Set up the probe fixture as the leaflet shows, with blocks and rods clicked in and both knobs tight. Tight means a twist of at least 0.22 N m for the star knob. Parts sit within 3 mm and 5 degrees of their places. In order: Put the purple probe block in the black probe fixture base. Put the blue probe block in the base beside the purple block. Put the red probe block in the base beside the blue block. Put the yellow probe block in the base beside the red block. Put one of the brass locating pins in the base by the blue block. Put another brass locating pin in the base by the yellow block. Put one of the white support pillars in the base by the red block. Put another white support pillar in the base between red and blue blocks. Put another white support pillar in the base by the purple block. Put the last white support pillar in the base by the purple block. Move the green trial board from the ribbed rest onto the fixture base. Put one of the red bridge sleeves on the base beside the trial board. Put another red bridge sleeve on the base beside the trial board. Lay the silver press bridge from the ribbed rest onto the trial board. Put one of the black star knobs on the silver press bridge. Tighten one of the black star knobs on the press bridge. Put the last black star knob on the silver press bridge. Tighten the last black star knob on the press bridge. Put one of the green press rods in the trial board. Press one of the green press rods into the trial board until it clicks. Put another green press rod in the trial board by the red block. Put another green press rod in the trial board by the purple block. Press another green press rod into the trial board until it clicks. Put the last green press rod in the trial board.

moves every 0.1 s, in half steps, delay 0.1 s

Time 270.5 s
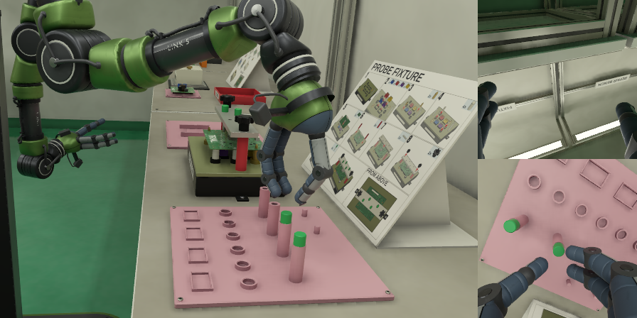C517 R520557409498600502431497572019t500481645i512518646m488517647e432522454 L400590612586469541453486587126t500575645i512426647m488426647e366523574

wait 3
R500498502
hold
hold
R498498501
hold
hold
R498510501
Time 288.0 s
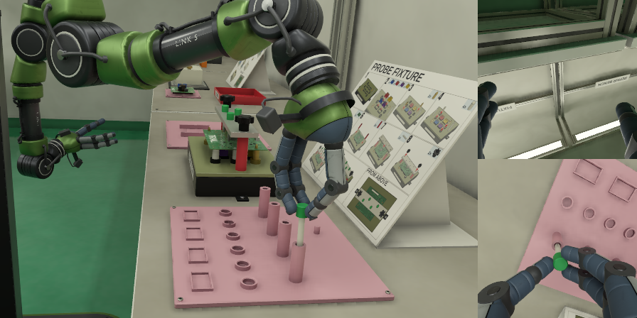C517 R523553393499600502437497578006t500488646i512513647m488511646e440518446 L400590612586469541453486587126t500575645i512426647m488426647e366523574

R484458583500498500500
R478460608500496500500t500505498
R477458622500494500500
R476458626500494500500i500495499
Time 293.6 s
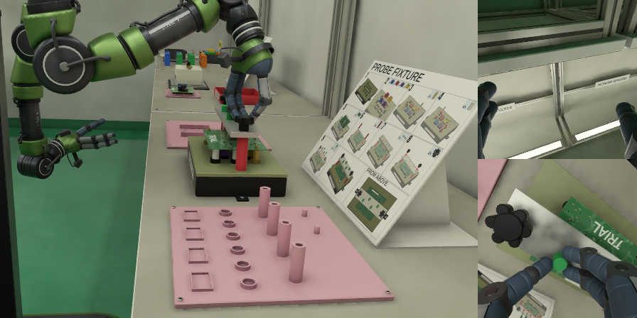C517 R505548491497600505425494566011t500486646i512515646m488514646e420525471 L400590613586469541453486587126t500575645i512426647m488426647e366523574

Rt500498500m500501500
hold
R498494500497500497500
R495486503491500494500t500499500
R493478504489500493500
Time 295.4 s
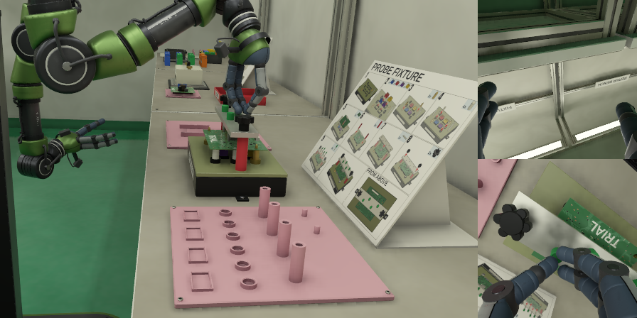C517 R504543492500600500425500566000t500493646i512507647m488506647e420525471 L400590613586469541453486587126t500575645i512426647m488426647e366523574

R498516500t500506497i500496498m500496498
R498522500i500496498
R498526500t500504499
R498526500
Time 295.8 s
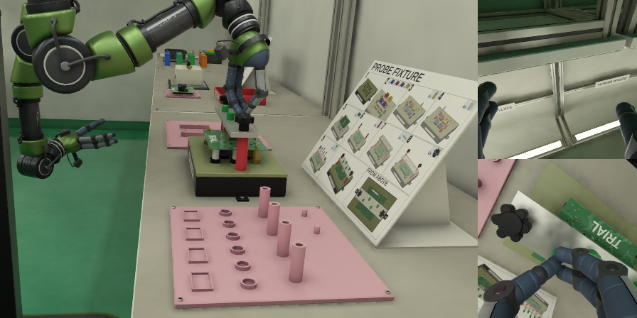C517 R504545491501600500425501566000t500496644i512505646m488505646e419525471 L400590613586469541453487587126t500575645i512426647m488426647e366523574

hold
hold
R498522500
R498508500
R498494500
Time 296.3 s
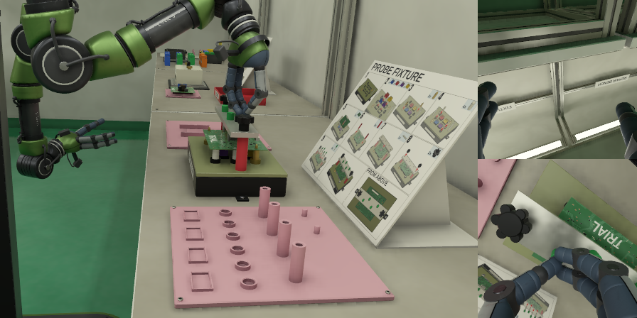C517 R504545491501600500425501566000t500496644i512506646m488505646e419525471 L400590613586469541453487587126t500575645i512426647m488426647e367523574

R498492500
hold
hold
hold
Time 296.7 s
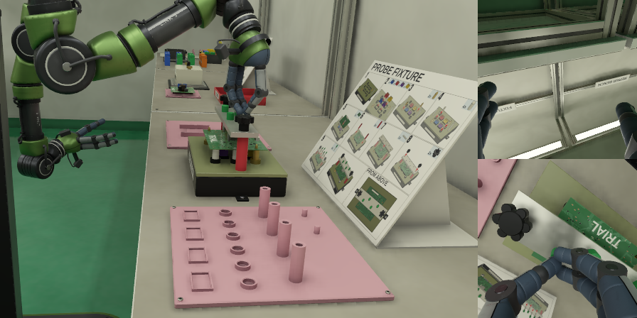C517 R504544492500600500425500566000t500496644i512505646m488505646e420525471 L400590613586469541453486587126t500575645i512426647m488426647e366523574

hold
hold
R497488487t500501499i500499499m500499499
R494476474t500492501i500507501m500507501
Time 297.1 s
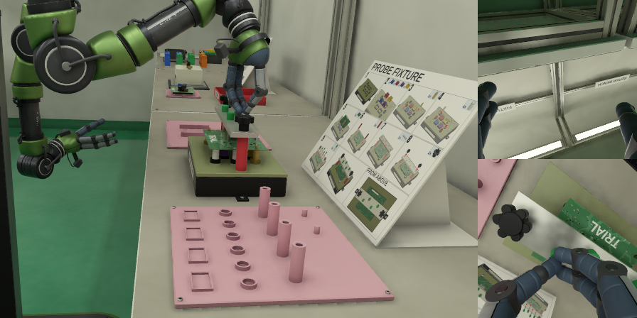C517 R504543491500600500425500566000t500496644i512505646m488505646e420525471 L400590613586469541453486587126t500575645i512426647m488426647e366523574

R491464451t500482501i500516501m500516501
R488456431t500480501i500518501m500518501
R485458410
R482462395
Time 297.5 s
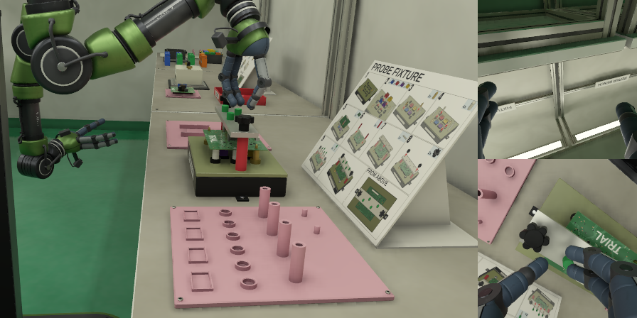C517 R502536479500600500425500566029t500476645i512523647m488522647e419525469 L400590613586469541453486587126t500575645i512426647m488426647e366523574

R480468386t500498500
R478470384
R481472391
R482476403
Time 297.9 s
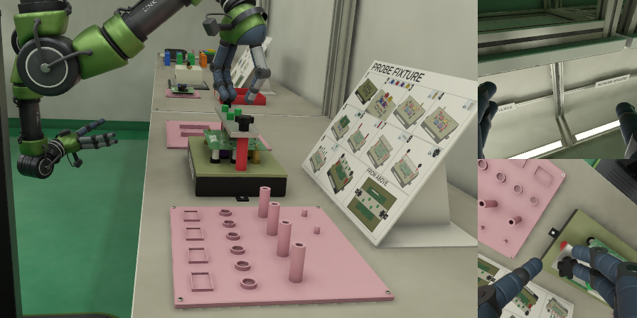C517 R499532462500600501425500566032t500475645i512524647m488524647e416526466 L400590612586469541453486587126t500575645i512426647m488426647e366523574

R485482424
R488486446
R493492468
hold
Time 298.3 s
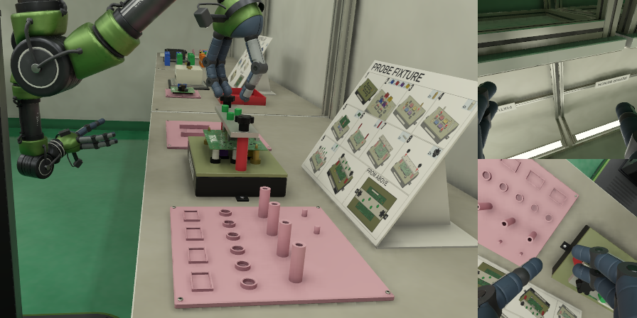C517 R498529450500600500425500566032t500475645i512524647m488524647e416526465 L400590612586469541453486587126t500575645i512426647m488426647e366523574

R499498496
hold
hold
hold
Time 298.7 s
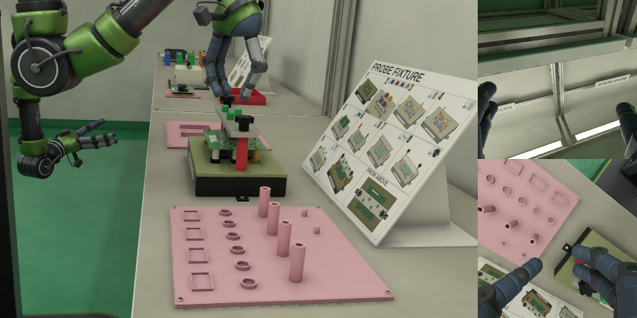C517 R498529450500600500425500566032t500475645i512524647m488524647e416526465 L400590612586469541453486587126t500575645i512426647m488426647e366523574

hold
hold
hold
hold
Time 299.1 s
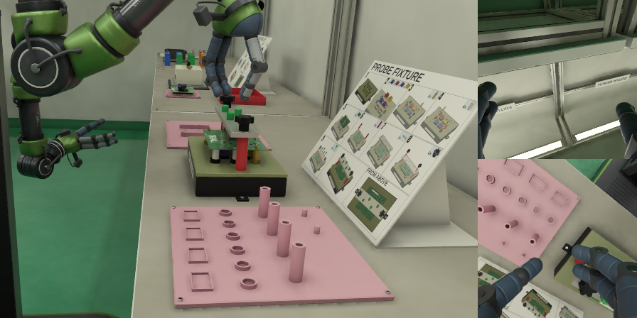C517 R498529450500600500425500566032t500475645i512524647m488524647e416526465 L400590612586469541453486587126t500575645i512426647m488426647e366523574

done
